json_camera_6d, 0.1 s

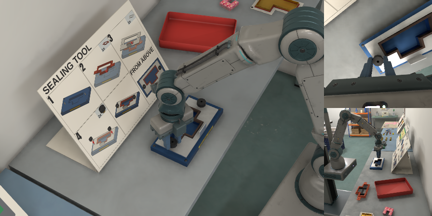R 29 95 1420, 3 65 76, 83 -44 35, 27. Base. Camera 1194, -3 -65 -76
{"arm": {"position": [0.029, 0.095, 1.420], "rotation": [-0.561, -0.619, 0.550, 0.827, -0.441, 0.348], "gripper": 0.027}, "base": [0.000, 0.000, 0.000]}

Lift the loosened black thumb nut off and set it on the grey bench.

{"arm": {"position": [0.029, 0.093, 1.418], "rotation": [-0.658, -0.560, 0.504, 0.753, -0.513, 0.412], "gripper": 0.012}, "base": [0.000, 0.000, 0.000]}
